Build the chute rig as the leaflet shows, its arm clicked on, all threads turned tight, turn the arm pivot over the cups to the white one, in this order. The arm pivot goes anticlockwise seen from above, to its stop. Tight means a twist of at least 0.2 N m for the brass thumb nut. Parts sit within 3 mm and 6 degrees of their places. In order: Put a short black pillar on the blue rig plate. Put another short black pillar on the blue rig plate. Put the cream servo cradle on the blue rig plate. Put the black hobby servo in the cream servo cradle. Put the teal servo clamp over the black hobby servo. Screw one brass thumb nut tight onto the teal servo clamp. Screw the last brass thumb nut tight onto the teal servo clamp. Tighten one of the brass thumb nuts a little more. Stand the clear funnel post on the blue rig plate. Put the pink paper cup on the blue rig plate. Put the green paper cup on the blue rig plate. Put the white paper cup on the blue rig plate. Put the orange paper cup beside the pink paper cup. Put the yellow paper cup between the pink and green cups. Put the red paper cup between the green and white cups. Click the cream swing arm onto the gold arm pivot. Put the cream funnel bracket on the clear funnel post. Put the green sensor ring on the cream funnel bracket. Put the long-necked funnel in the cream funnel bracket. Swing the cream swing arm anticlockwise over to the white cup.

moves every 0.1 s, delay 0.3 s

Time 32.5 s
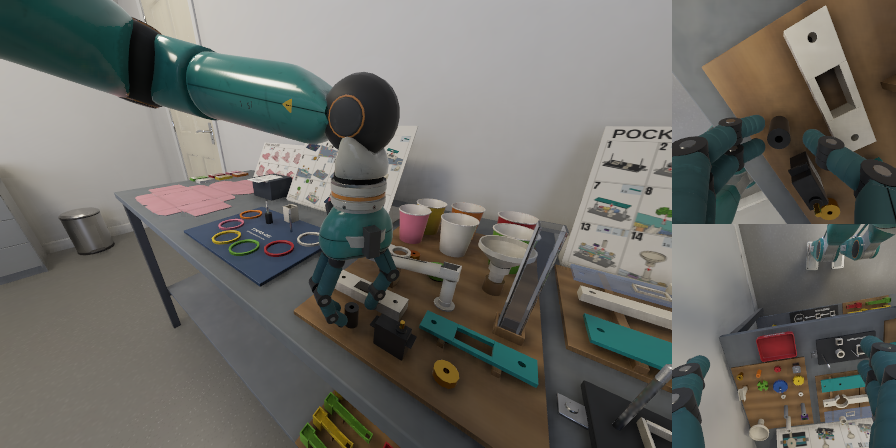C524 R590474199500600500430500571126t500425646i512574647m488574647e591441128 L509557310501600500593499536032t500525645i512476647m488476647e440483337 E546524

Lt500495500i500505500m500505500
hold
Li500505500m500505500
Lt500495500i500505500m500505500
Lt500495500i500505500m500505500
Li500505500m500505500
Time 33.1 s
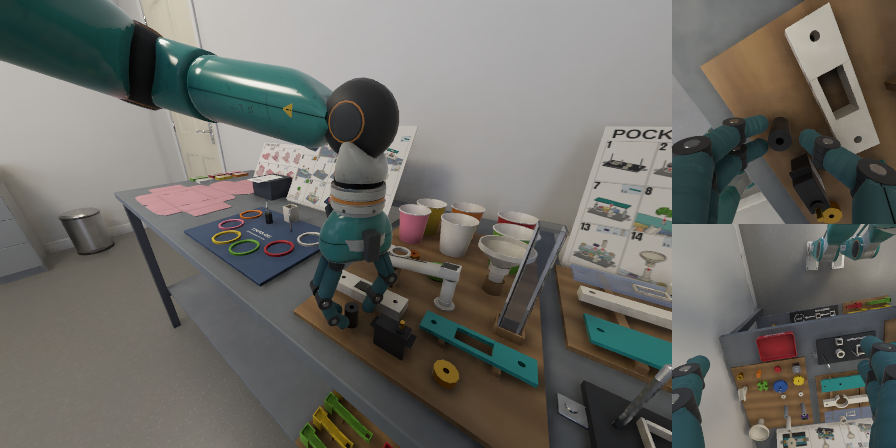C524 R590474200500600500430500571126t500425646i512574647m488574647e591441128 L509557310501600500593499536024t500521645i512480647m488480647e440483337 E546524

Lt500495500i500505500m500506500
Lt500495500i500505500m500506500
Lt500495500i500505500m500506500
Lt500498499i500502499m500502499
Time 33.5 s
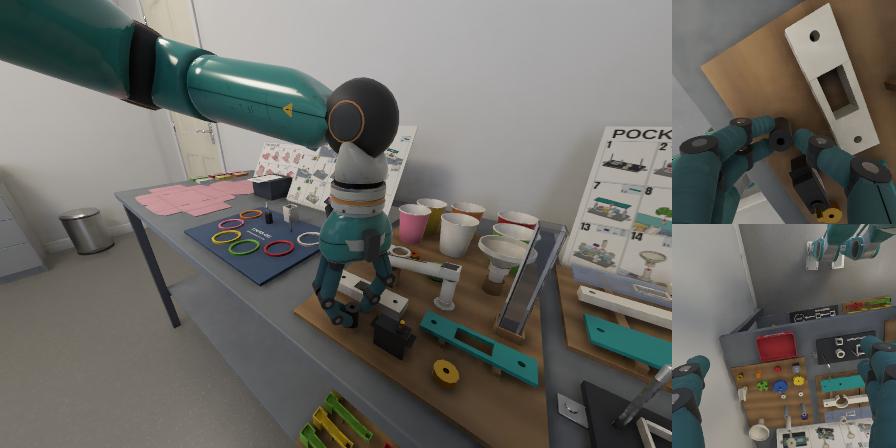C524 R590474200500600500430500571126t500425646i512574647m488574647e591441128 L509557310501600500593499536014t500516645i512485647m488485647e440483337 E546524

Lt500493496i500506497m500505497
Lt500488495i500509496m500509496
Lt500487494i500510496m500510496
hold
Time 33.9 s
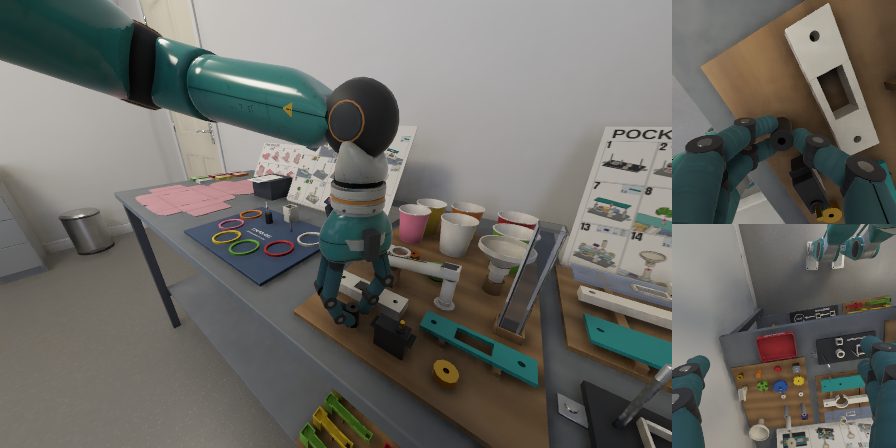C524 R590474200500600500430500571126t500425646i512574647m488574647e591441129 L509557310501600500593499536010t500515646i512487647m488488647e440483337 E546524

hold
L499489502i500510496
L497478506
L492477517
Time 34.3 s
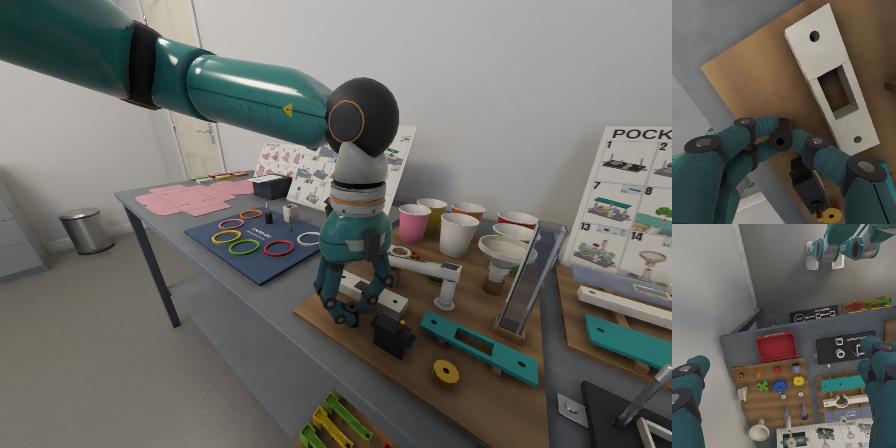C524 R590474200500600500430500571126t500425646i512574647m488574647e591441128 L509557310501600500593499536008t500513645i512487646m488488646e440483337 E546524

L487482527500500501500
L482485539
L478488548
L475489553499500501500
